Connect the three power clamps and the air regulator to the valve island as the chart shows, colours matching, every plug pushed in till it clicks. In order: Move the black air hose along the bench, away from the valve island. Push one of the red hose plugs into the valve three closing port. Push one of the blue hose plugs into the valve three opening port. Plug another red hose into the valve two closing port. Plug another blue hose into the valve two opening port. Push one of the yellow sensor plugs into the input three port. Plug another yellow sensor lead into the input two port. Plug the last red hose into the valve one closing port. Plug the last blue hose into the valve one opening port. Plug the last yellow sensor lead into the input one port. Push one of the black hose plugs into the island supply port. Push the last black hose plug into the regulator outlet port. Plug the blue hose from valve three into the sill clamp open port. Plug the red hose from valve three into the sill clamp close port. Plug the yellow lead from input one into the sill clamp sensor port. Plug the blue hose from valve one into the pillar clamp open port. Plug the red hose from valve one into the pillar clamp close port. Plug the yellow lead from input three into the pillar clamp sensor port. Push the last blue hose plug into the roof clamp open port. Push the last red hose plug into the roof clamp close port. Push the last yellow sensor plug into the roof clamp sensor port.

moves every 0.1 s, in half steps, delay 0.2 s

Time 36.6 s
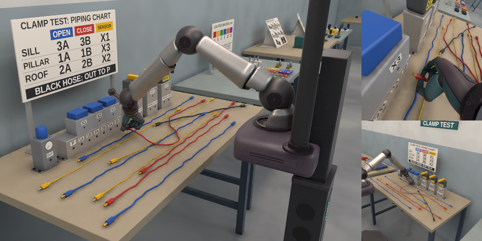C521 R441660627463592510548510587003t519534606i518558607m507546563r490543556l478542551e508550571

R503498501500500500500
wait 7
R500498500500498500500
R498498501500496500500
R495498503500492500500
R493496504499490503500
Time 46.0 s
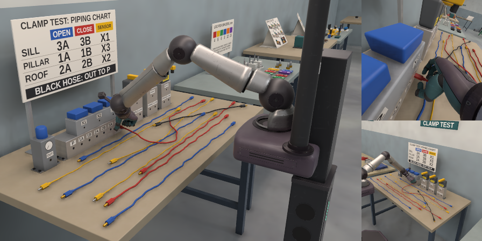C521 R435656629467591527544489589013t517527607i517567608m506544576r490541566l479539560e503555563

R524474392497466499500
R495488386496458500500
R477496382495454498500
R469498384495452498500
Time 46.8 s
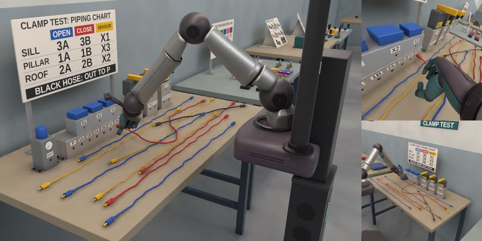C521 R438649596461592511510492599013t517527607i517567608m506544575r490541566l479539560e511536546

R466498384497452499500e508492466
R466498384497450499500e506494467
R466498384496450500500e506496469
R466498384496450500500e503498473
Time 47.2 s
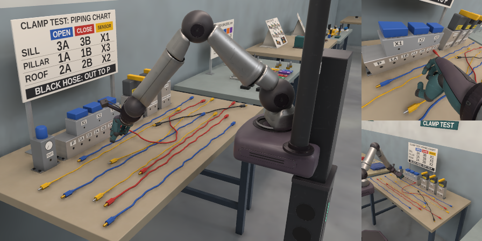C521 R432649576460592498482494598013t517527607i517567608m506544575r490541566l479539560e513534539

R465498386496452500500e501502477
R464498385496452500500e499504478
R464498385496450500500e496508481
R465498382496450500500e495510482
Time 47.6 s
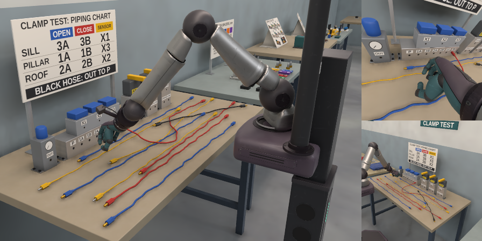C521 R426649557463592486455496589013t517527607i517567608m506544575r490541566l479539560e514533534

R466498384496450500500
R463500383496452500500
R463504383496454500500
R466514388496462500500
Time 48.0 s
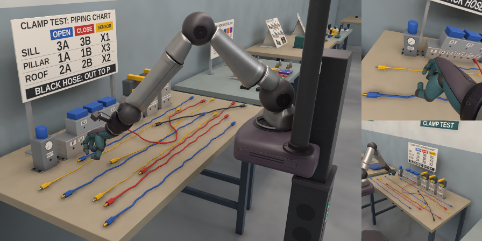C521 R420649537469591474432498574013t517527607i517567608m506544575r490541566l479539560e513535531

R471528399497470499500
R476538417
R482540436
R489532456
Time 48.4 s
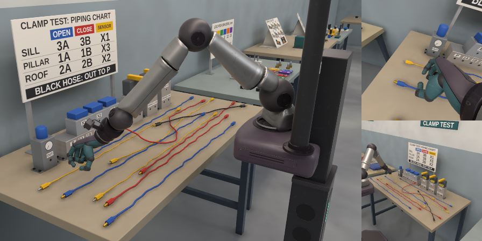C521 R415650520476591466418500558013t517527607i517567608m506544575r490541566l479539560e510540527

R494522473
R497510486
hold
R502500499
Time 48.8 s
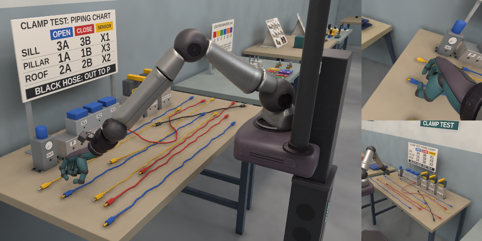C521 R412657510478591465415500553013t517527607i517567608m506544575r490541566l479539560e508546523

hold
hold
hold
hold
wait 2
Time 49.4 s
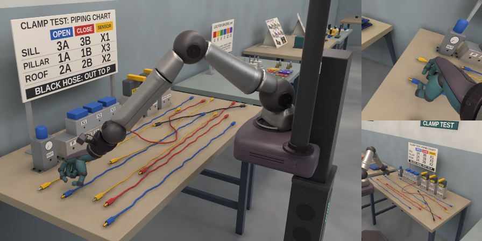C521 R411658508478591465415500553013t517527607i517567608m506544575r490541566l479539560e507547522

R505496502
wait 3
R503498501
hold
hold
R502504499
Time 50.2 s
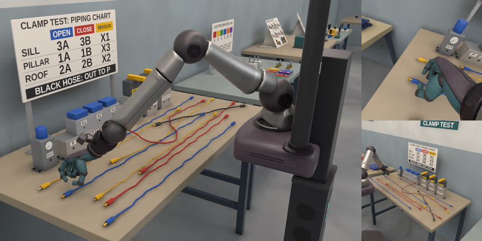C521 R412658508478591465415500553013t517527607i517567608m506544575r490541566l479539560e507546522

R501512497
R499526494498500501500
R498536492
R498542492
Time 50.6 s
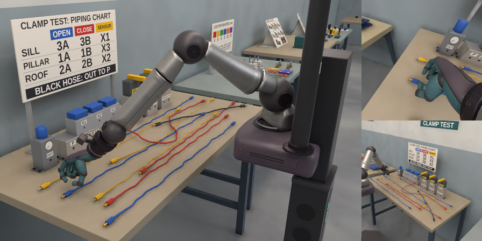C521 R411658508478591465415500553013t517527607i517567608m506544575r490541566l479539560e507547522

R498538492
R499530494
R500520496
R502512499
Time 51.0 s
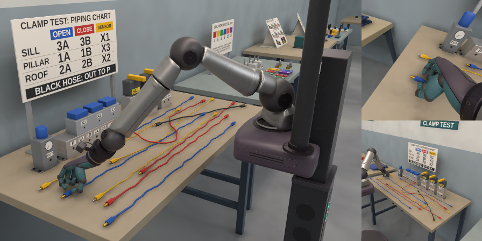C521 R410665507478591464415500553013t517527607i517567608m506544575r490541566l479539560e504552522

hold
hold
Ri500499500
hold
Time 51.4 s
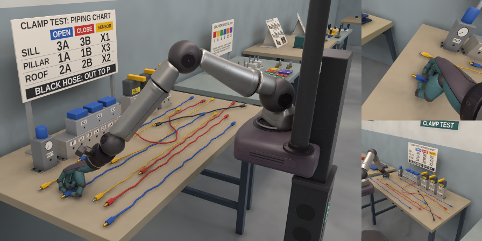C521 R410667506478591464415500553013t517527606i517567608m506544575r490541566l479539560e503554523

hold
Rt500505500i500495500
hold
Ri500495500
Ri501495500
hold
Rt500497500i500500501
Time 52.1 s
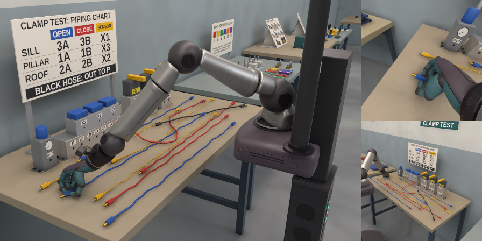C521 R410667506478591464415500553007t518531606i518562607m506544574r490541566l479539560e503554523

Rt500505498i501495497m500500499r500500499l500500499
Rt501513494i502488493m500500497r500500497l500500497
Rt502519491i503484490l501500497
Rm500500497r500500497
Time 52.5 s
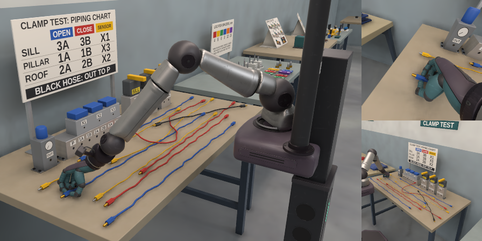C521 R410667506478591464415500553006t518531606i519559607m506544574r490541565l479539559e503554523

Rt502518491i504484491m500500497r499500497l501501498
Ri503484492m500500497l501500498
Rm500500497r500500497l500500498
R503502501t502517490m500500497l500500498
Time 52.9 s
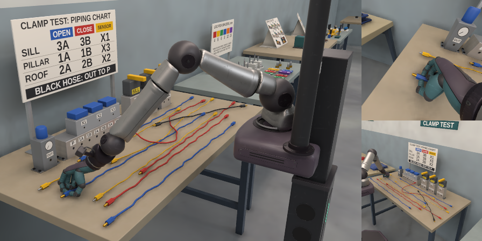C521 R410667506478591464415500553002t518534605i519558606m506544571r491541562l479539556e503554523

Ri504484491m500500497r500501497l500500498
hold
R503500501i503484491m500500497l500501498
R503492501
R503480501499500503500t501516491i503485492m500501498r500501499
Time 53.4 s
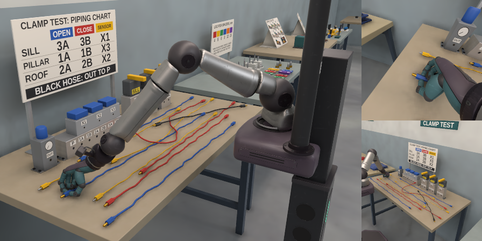C521 R410667506478591464415500553001t518534605i519557606m506544565r490541558l479539553e503554523

R505458504498502504500l500501499
R504436511496508505500t502512493i502489494m500501499r500501499
R507434528496518505500t502507496i501493497m500501499r500501498l500501499
R507440544494530506500t502506497i500494498
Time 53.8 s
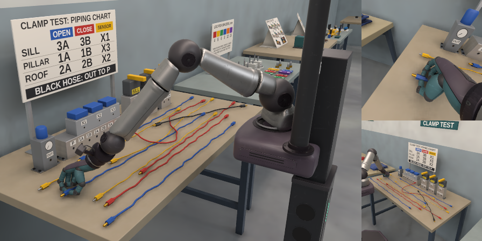C521 R410666506477590464415500553002t517534606i519558607m506545563r490542557l478541551e504553523

R508458558496540505500r499501499
R507470565496546505500
R508478567496548505500
R509480568496550505500
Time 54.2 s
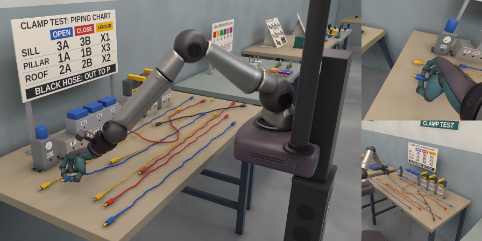C521 R410655512469588465424499565003t518534606i520558608m506546562r490543555l478542550e508545523

R507480569496550505500
R507480569496550505500
R506480568496548505500
R506480568496548505500
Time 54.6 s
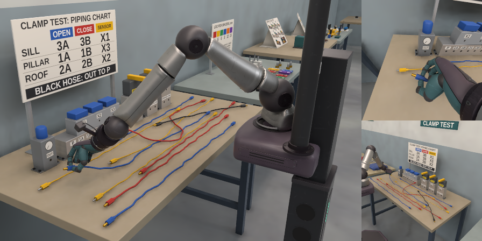C521 R410652523458587473444499583003t518534606i519558608m506546562r489543555l478542550e509543524

R507480569496548505500
R511482572496548505500
R519486586497548502500
R530494602497548499500e497500523
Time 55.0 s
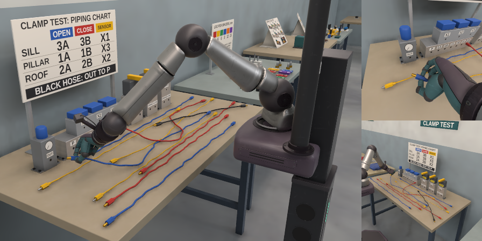C521 R410649535450585483469501595003t518534606i519558608m506546562r489543555l478542550e508543527

R542500614498544497500
R551506623499540494500
R557510624500536491500
R559512628499534489500
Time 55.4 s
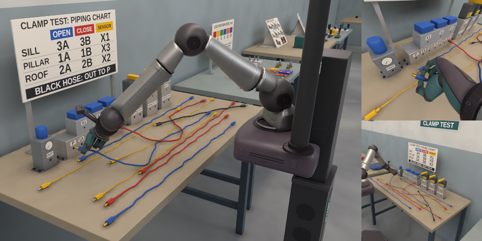C521 R414647551447584496495502600003t518534606i519558608m506546562r489543555l478542550e508542530

R558514626499534489500
R559514625499534489500e496502550
R559514625500534491500e495506549
R558512626500534491500e495510551
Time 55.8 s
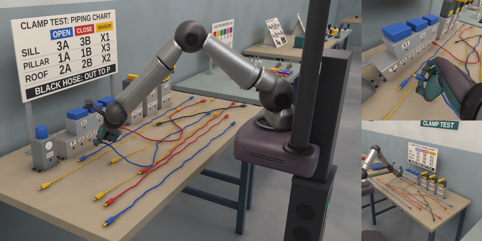C521 R422649569450587504513503599004t519533606i519558608m506546562r489543555l478542550e508541539

R553514626500532491500e494514559
R545516624497530490500e492522562
R533524615497524490500
R520528604498520492500
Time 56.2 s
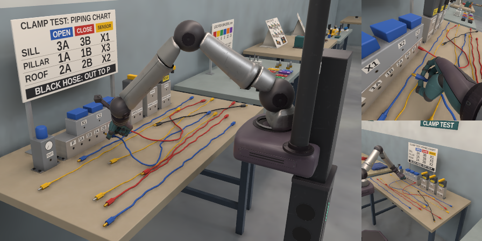C521 R432652592458589514535502594004t519533606i519558608m506546562r489543555l478542550e507543547

R506530588498514492500
R499526572
R497520552498506497500
R497514536t501508496i500493496m500499501r500500501
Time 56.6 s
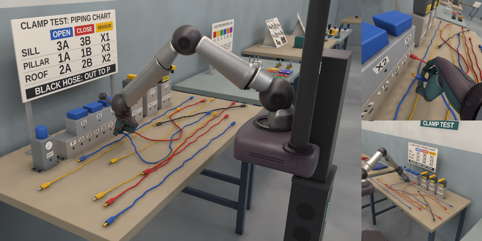C521 R436657610464592517546501589004t519533606i519558608m506546562r489543555l478542550e505548557

R500508521499502498500t501507496
R500502509
Ri501494497
hold
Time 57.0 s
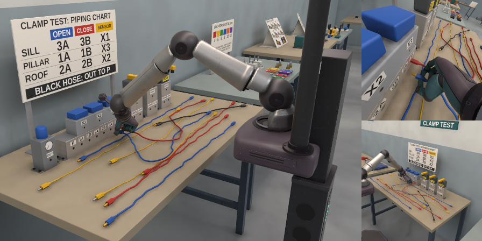C521 R436660617466593517548501588003t519533606i519558608m506545562r490543556l478542550e504553562

hold
hold
hold
hold
hold
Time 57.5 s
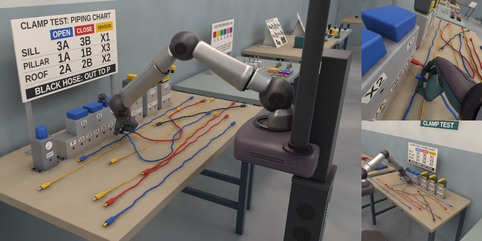C521 R435660618467593517549501587003t519533606i518558608m506545563r490543556l478542550e504553563

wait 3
R503498501500498500500
R501498502499496503500
R499496503499492503500
R496496505499488503500
R494496506501484502500
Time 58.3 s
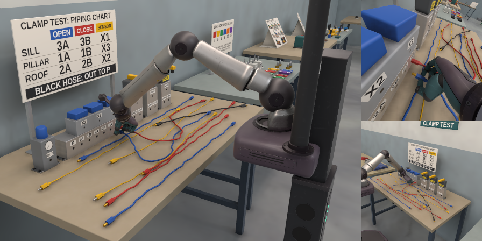C521 R435660618466593517548501588003t520533606i518558608m506545563r490543556l478542550e504553563

R492496507501484502500
R489496509501488502500
R486496512499492503500
R485498511
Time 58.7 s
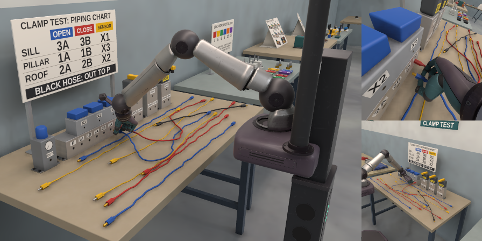C521 R434660618464592514540502592003t520533606i518558608m506545563r490543556l478542550e504552563

R487498510t499506497
R490498506
R492498507
R494500506
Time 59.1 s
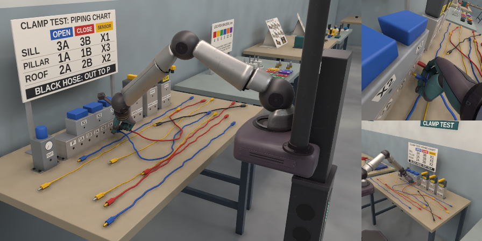C521 R431659620463592513538502593003t519533606i518558608m506545563r490543556l478542550e504553565

R494500506
R496498505t500508496i502492496
Rt500509495i502490495
Rt500511494i502489494
